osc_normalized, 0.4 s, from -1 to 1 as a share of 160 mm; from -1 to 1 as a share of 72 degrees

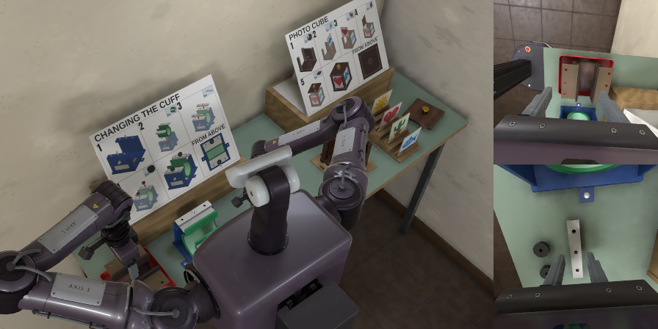R 403 -267 47, 0 0 -100, 100 5 0, 37. L 377 197 262, 0 0 -100, 100 5 0, 80. Base. Camera -400 411 1572, 50 -39 -77, -59 -80 2

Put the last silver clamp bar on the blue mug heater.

[0.001, 0.000, -0.074, 0.000, 0.000, 0.000, 0.34, 0.000, 0.000, 0.000, 0.000, 0.000, 0.000, -0.45, 0.000, 0.000, 0.000]
